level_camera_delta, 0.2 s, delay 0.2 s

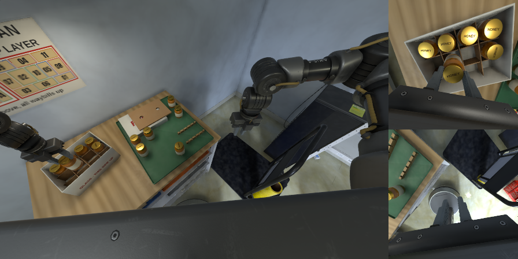R 208 503 336, 0 100 0, 100 0 8, 22. L -606 572 233, 0 100 0, 88 0 47, 45. Base. Head -5 55. Camera 725, 0 82 57, 100 0 0

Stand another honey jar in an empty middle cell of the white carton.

R500500500 L501545500500500500489 B500500500
